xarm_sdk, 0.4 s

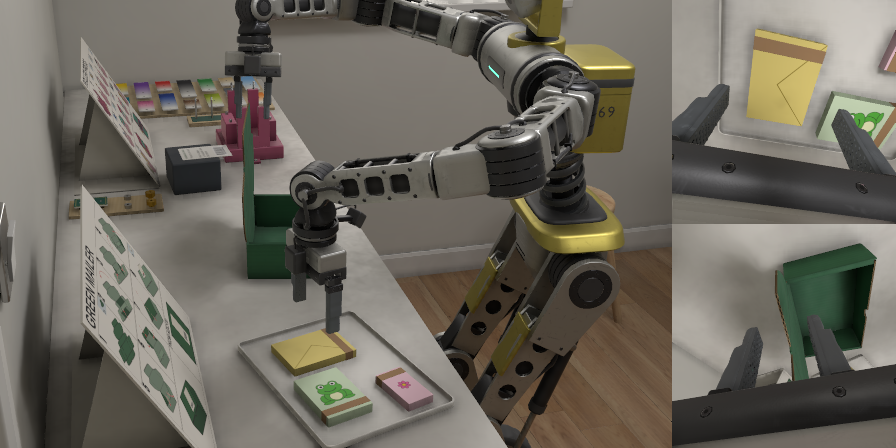R 557 -177 238, 5 27 -96, -100 8 -3, 44. L 466 358 88, 0 1 -100, -41 91 1, 99. Base. Camera 553 1552 792, -9 -90 -42, -100 9 1
right.set_servo_cartesian([556.6, -177.3, 238.2, -178.5, 15.7, -94.0])
right.set_gripper_position(343)
left.set_servo_cartesian([466.1, 357.8, 88.3, 179.6, -0.1, -156.0])
left.set_gripper_position(767)
base.move(0.0, 0.0, 0.0)

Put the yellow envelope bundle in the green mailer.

right.set_servo_cartesian([561.0, -178.3, 239.2, -178.4, 15.4, -92.4])
left.set_servo_cartesian([466.1, 357.8, 88.2, 179.6, -0.1, -156.0])
